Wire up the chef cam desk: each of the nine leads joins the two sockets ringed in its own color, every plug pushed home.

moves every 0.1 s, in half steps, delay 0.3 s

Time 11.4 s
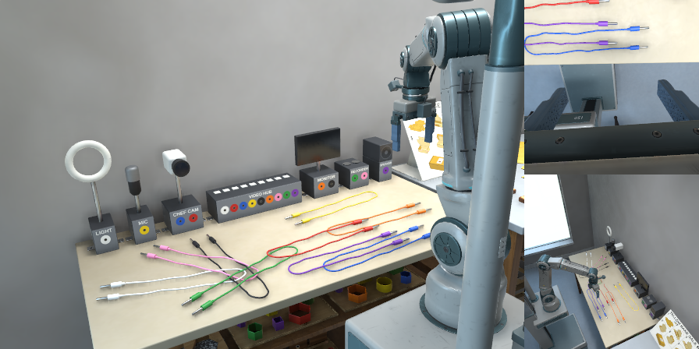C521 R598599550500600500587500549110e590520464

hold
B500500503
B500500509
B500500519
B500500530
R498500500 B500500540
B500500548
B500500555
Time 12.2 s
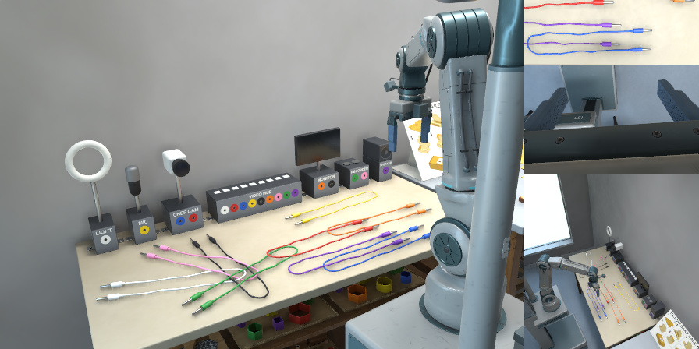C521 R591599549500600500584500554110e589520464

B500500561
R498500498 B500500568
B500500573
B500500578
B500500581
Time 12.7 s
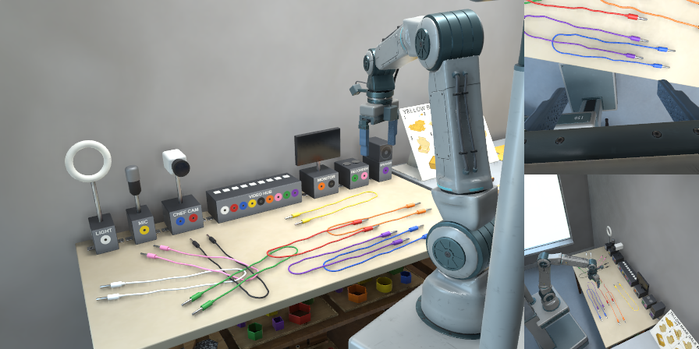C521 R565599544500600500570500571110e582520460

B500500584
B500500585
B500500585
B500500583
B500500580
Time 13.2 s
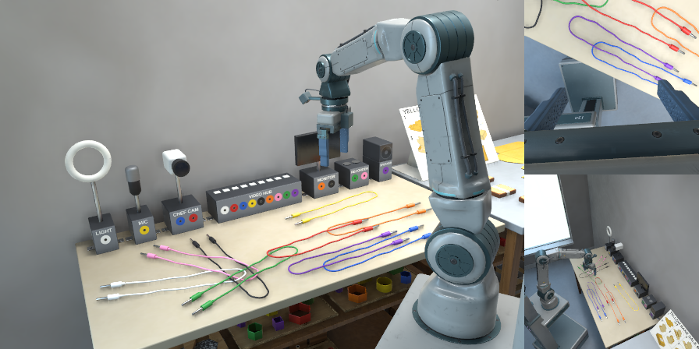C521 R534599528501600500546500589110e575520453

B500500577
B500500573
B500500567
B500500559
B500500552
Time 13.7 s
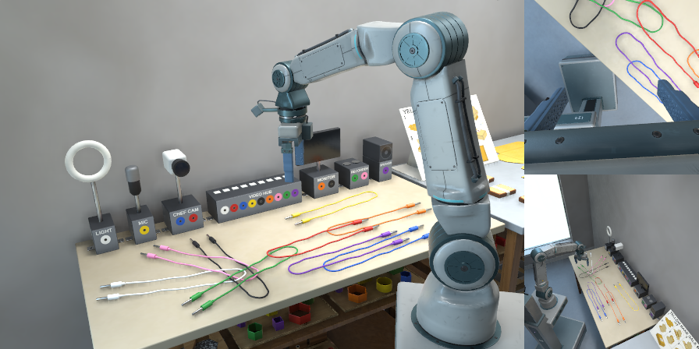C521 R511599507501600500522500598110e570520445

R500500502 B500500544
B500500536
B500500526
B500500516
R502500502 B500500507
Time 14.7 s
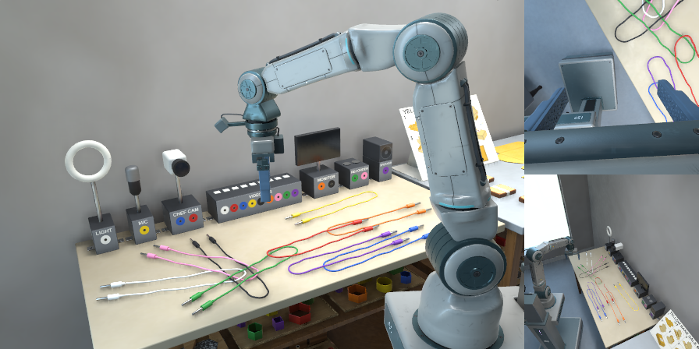C521 R498599488500600500502500600110e567520438

R500500502 B511499452
B513499445
B515499438
B516499433
B517499428
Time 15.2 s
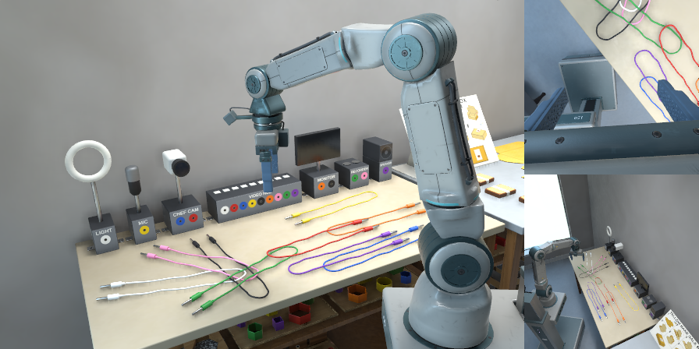C521 R502599503500600500517500599110e564520444

R502500502 B519499423
B520499419
B520498416
B520498415
B520498415
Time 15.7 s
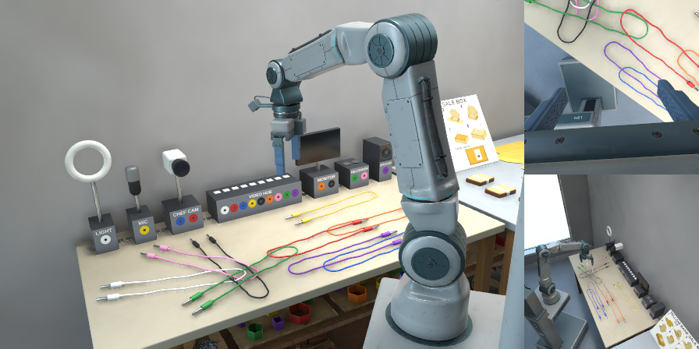C521 R516599529500600500542500591110e559520455

B520498417
B520498418
B519498421
B518498425
B517498429
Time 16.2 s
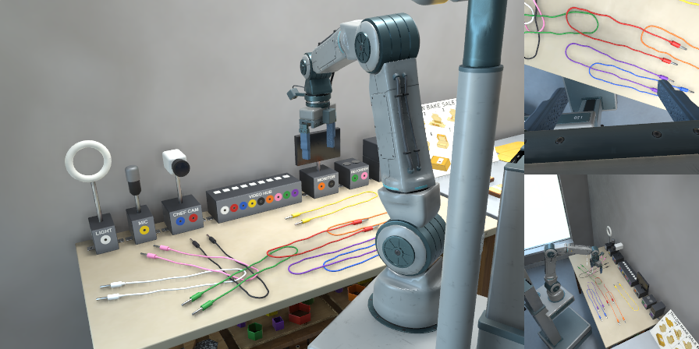C521 R542599554500600500570500571110e557520469

B516499435
B514499441
B512499448
R498498498 B511499455
B509499463
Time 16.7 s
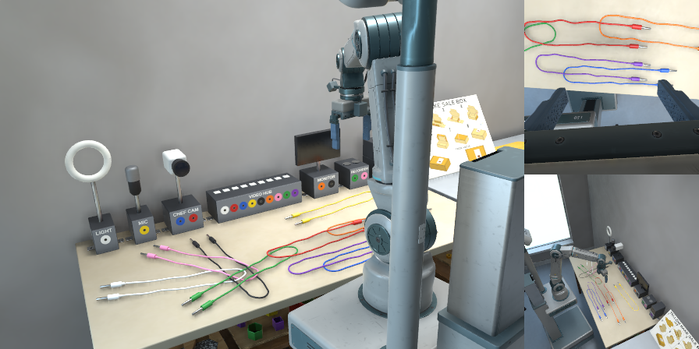C521 R565599566500600500585500552110e559520480

R498500500 B507499472
B504499480
B502499489
R498500500
hold
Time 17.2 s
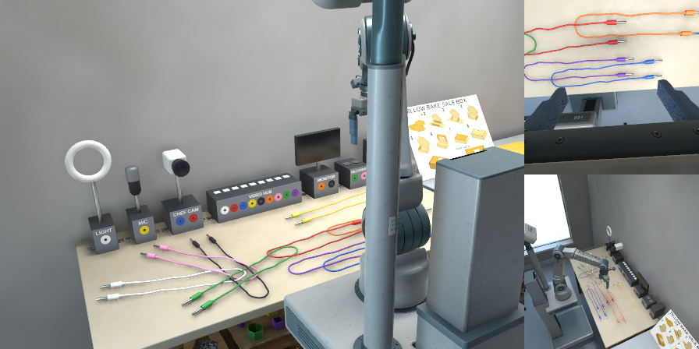C521 R576599570500600500591500542110e562520485

hold
hold
B500500500
R500510500e500510500
R500526500e500526500
R500542500e500540500
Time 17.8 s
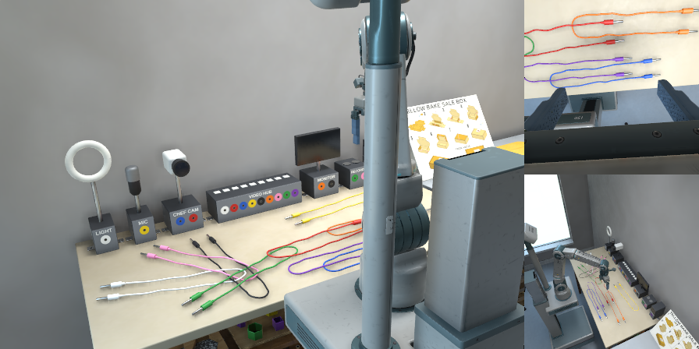C521 R576599570500600500591500542110e562520485

R500550500e500544502
R500552500e498544502
R500548500e500542502
R500540500e500542500
R500532500e500542498
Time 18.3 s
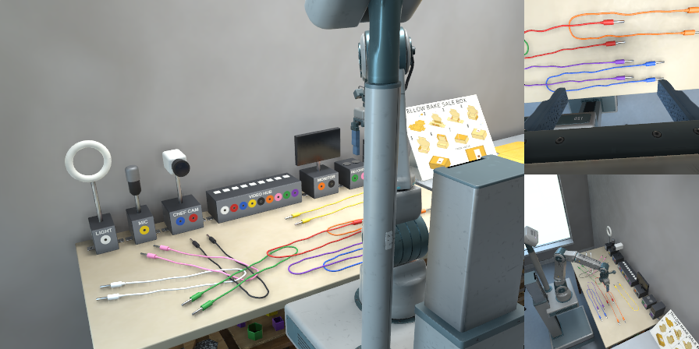C521 R576611570500600500591500542110e561530486

R500522500e501536496
hold
hold
hold
hold
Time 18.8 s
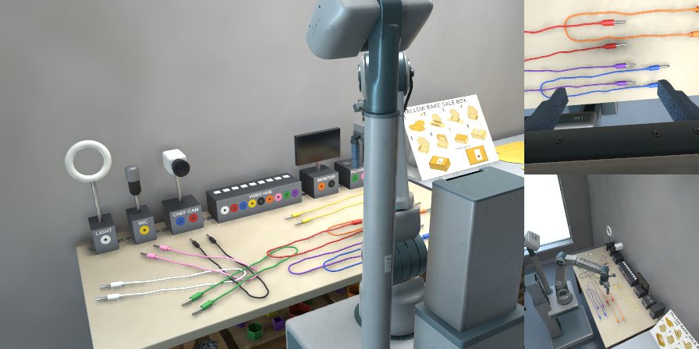C521 R576617570500600500591500542110e562539485

hold
R496512499502504500460
R490526497504512501460
R488532498507524503460
R488532498511534505460
R485536496517546504466
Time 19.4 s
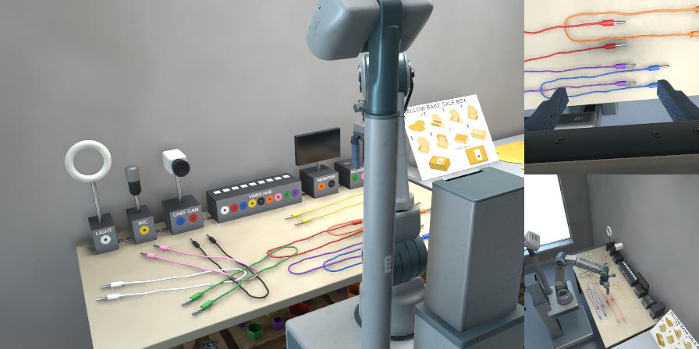C521 R576619570500600501592499540080e562539485

R483540496519554503500
R483542496520558501500
R484542498520558499500
R483540496520558497500
R483540496520558495500
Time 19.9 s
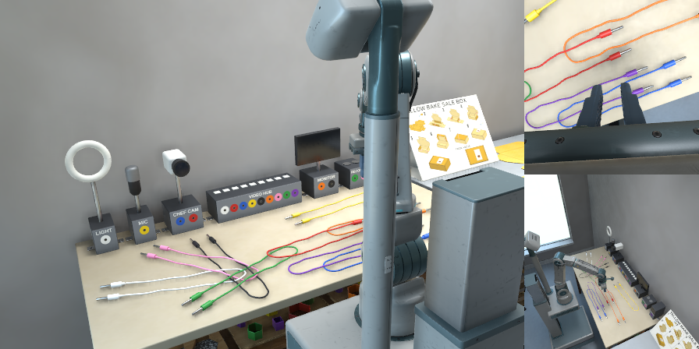C521 R571630569501599515600500497022e563537479

R483540496519558493500
R483542496517558492500
R485542496517560490500
R487542496516558488500
R492538497514554486500
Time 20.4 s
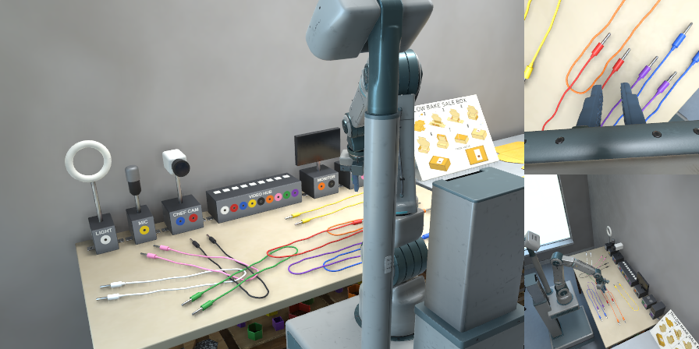C521 R567639568516595528587500451022e562537478

R494536501510550486500
R498534502509540491500
R504532501507530493500
R506526501503520495500
R507520503
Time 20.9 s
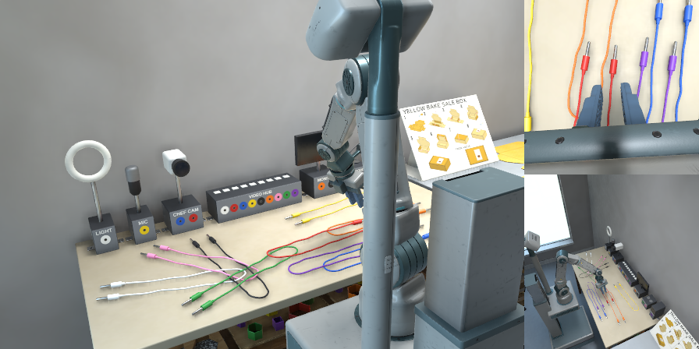C521 R565650568540588525555499416022e551540488

R504512501500504498500
hold
R500500500500500500500
hold
hold
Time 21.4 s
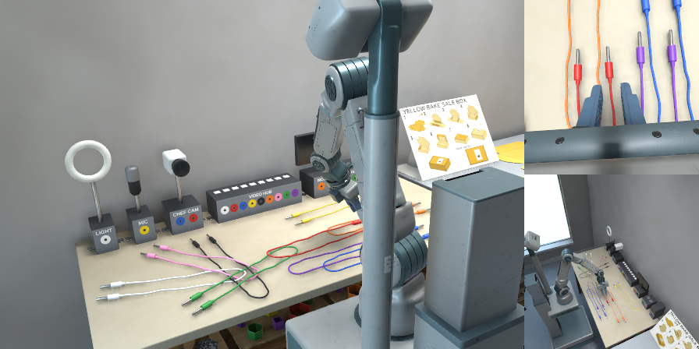C521 R566655568546586522544500410022e546542493

R505508503
R509516505
R515530508
R522540511500500502500
R524550515
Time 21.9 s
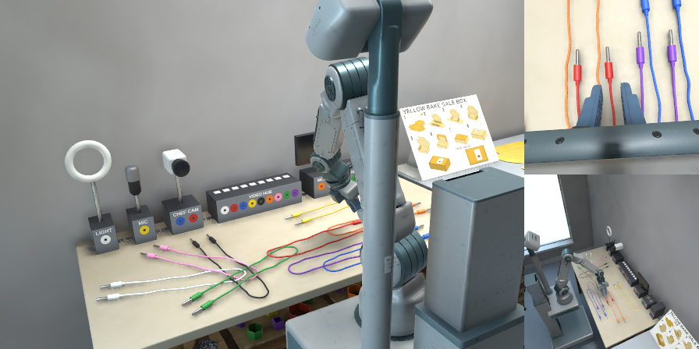C521 R566656568545586522544500410022e546543494

R526552514500498502500
R520548511
R515540508
R509528505
R505518503
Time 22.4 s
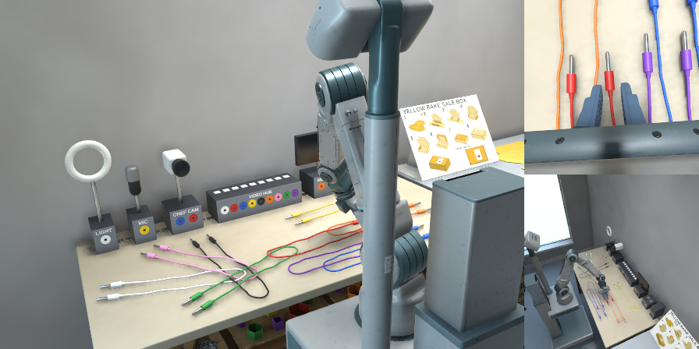C521 R572668571544587522545500411022e541548505

hold
hold
R500500500
hold
R500500500500500500478
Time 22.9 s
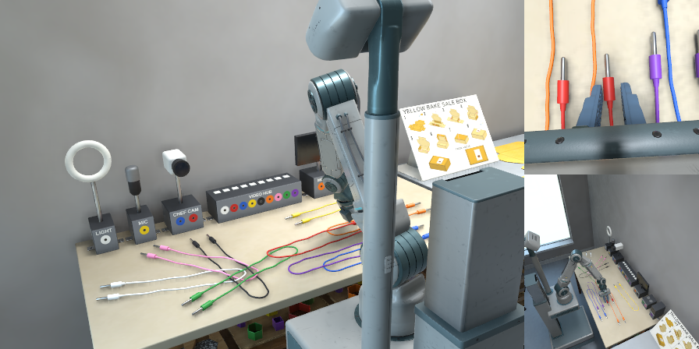C521 R574673572544587522545500411022e538551509

hold
hold
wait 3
R500486500
R498470500
R486448498
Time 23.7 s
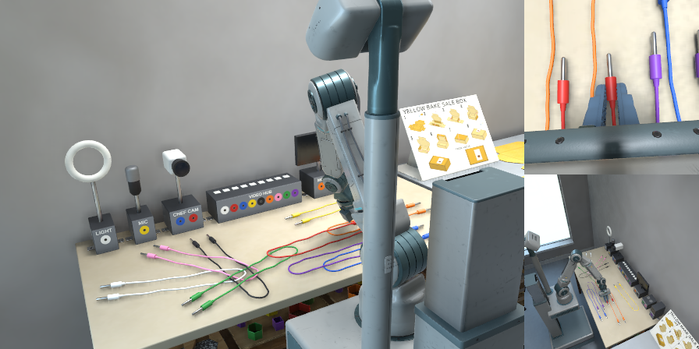C521 R574673572544587522545500411012e538551509

R469434498498496500500
R441430496498486500500
R415434496500474500500
R395446497500464500500
R384460496500458500500
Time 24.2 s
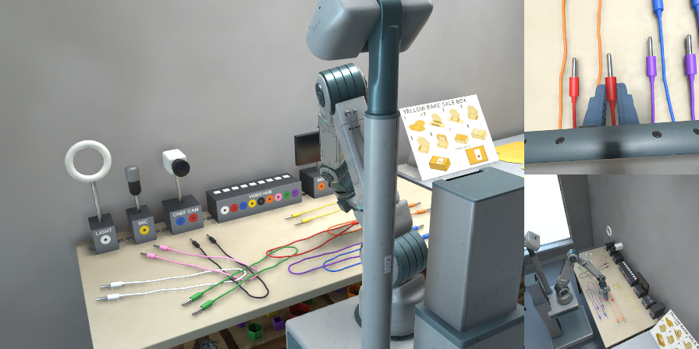C521 R569662572543587523547500412012e544544498

R378476497500456500500
R376486495500454500500
R376494495500454500500
R376498497500454500500
R374500498500454500500
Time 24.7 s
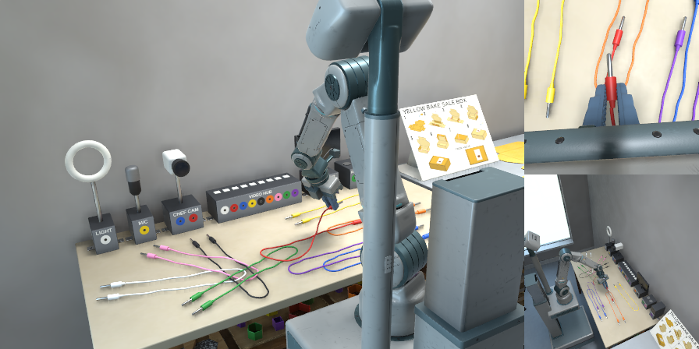C521 R540650571533587537575500433012e545541488

R374500496500454500500
R374500494500454502500
R374500496502454502500
R374500496502454500500
R372502496500452500500
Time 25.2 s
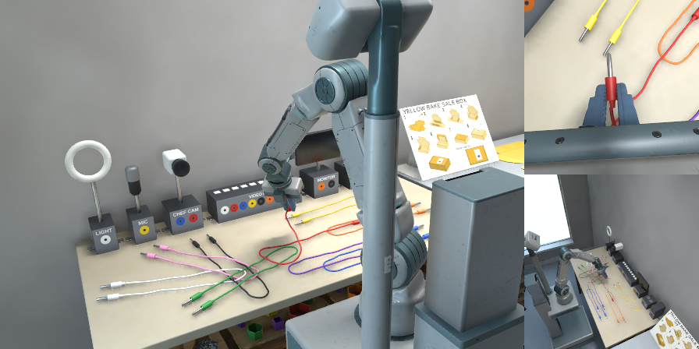C521 R504650570513587548597500474012e538543488

R374506496500452502500
R376512495500454502500
R378522495500456500500
R380532497500458500500
R396540505500466502500
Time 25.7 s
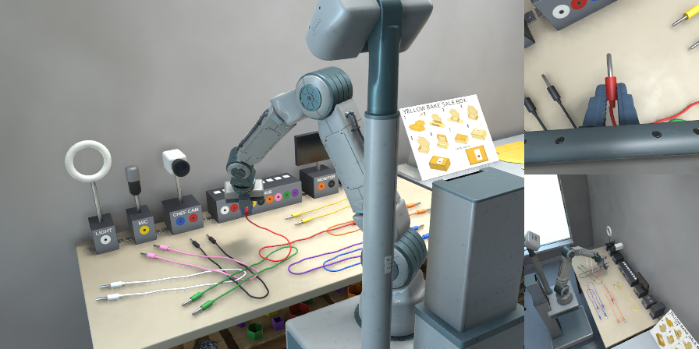C521 R473651568494587550599500513012e528548493

R413542512500476502500
R439540523500488502500
R462534528
R479524525500498500500
R490514518
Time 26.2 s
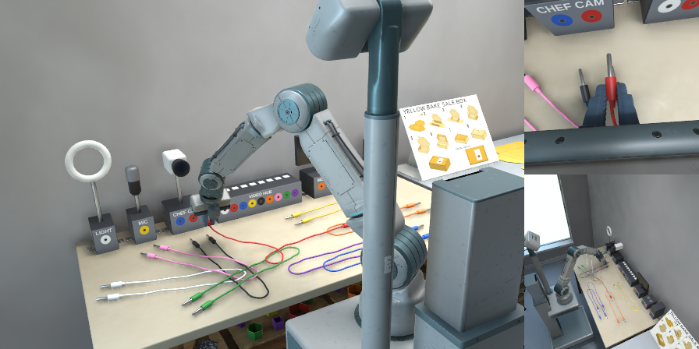C521 R446660569479587545591500542012e516559503

R497506508
hold
hold
R499498504
R497496510
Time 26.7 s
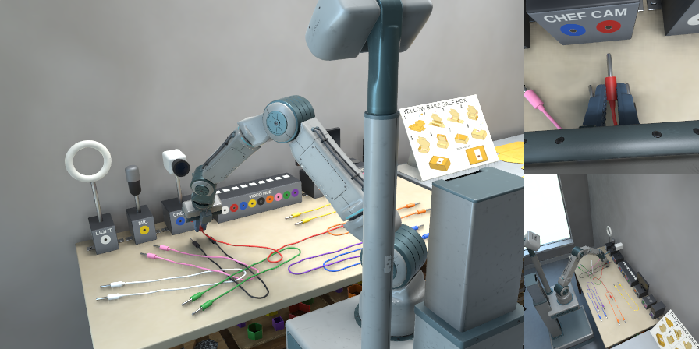C521 R441665574479587545590500543012e513563506

R498496512
R498498514502502502500
R495498521
R490498526
R491500523
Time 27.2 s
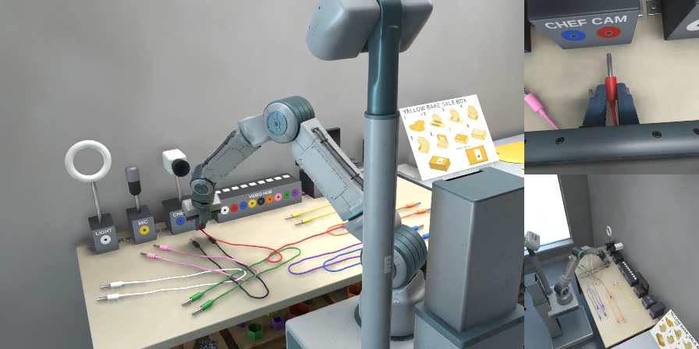C521 R441664576478587545590500543012e513564507

R492500515
R493500509
R495498511
R494498515
R492500517
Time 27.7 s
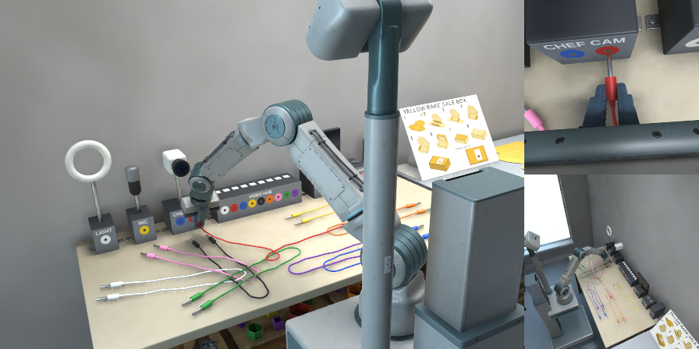C521 R439664581478586546591500542012e512567511

R491500521
R491500521
R488498526
R488498526
R486498532
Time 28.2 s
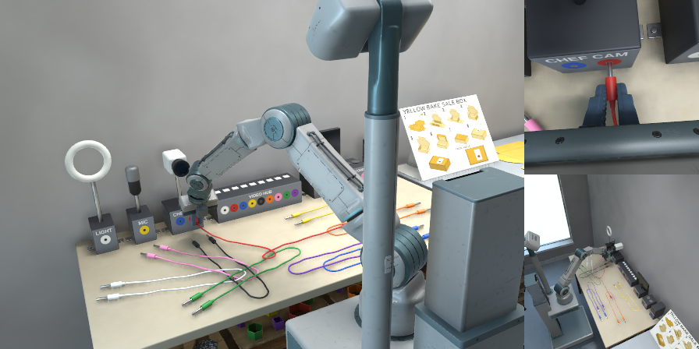C521 R437664585479586546591500542012e511570514

R485500535
R488500526
R487498524
R490498526
hold
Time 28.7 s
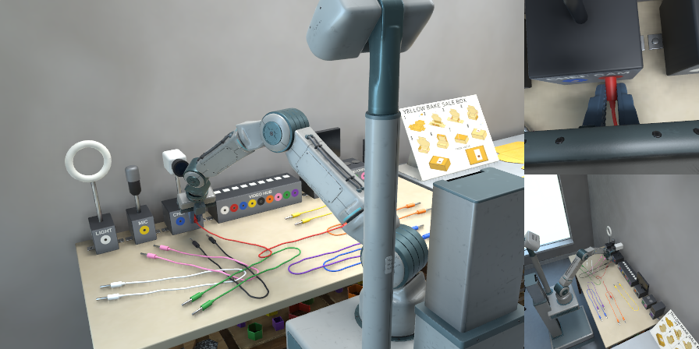C521 R435664588480587544591500542012e510573517

R494498515
R499500506
R499500504
R499498504
R499498506502500500500
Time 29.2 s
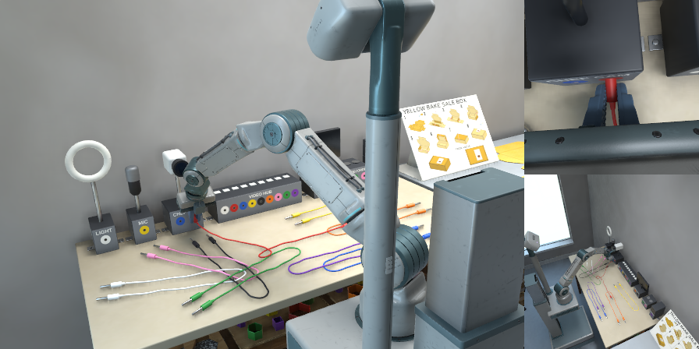C521 R435664589479587545591500542012e510572516

hold
hold
R499500506502500502510
hold
R500500502
R500498498500500500500
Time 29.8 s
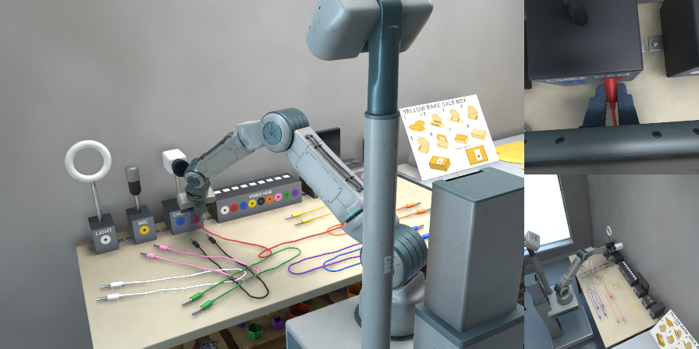C521 R435664589478586546591500542022e510572516

R502496498
R503488493
R510474486
R531458477500502500500
R557450474500506500500
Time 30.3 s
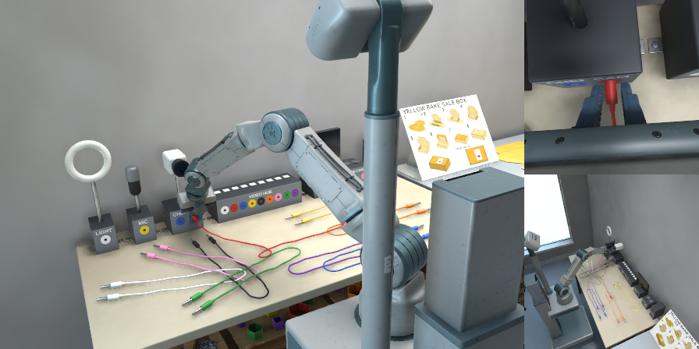C521 R435664589478586546591500542022e511571516

R589452475500514500500
R614464480500524500500
R632476487500530498500e557446460
R637486495498534498500
R638492503498536500500
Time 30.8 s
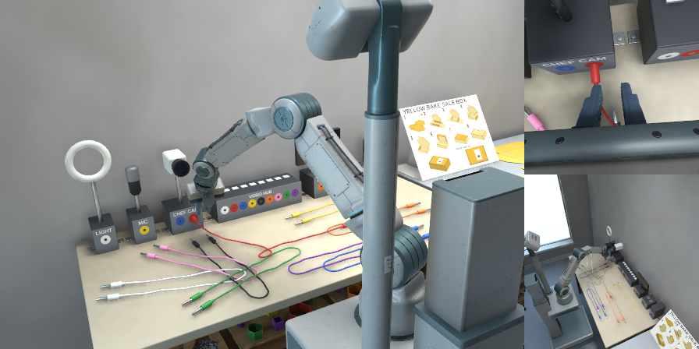C521 R453652583483586548594501533022e522557506

R638496507500538500500
R636500507500538498500
R637502509498538498500
R637500509498536498500
R639498509500536500500
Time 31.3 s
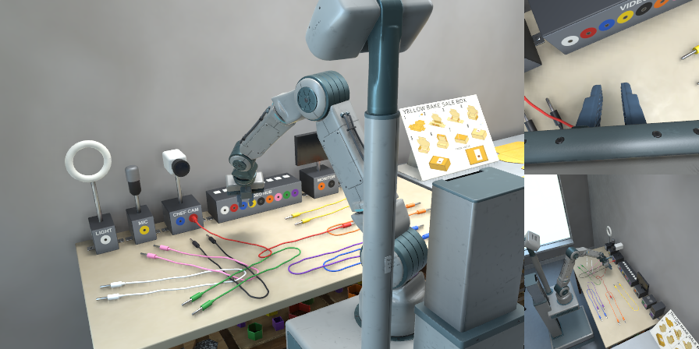C521 R486650583497586551600501505022e534547497

R638498507500536500500
R634500505500536500500
R624500503500532498500
R607502503498524498500
R584510508500516500500
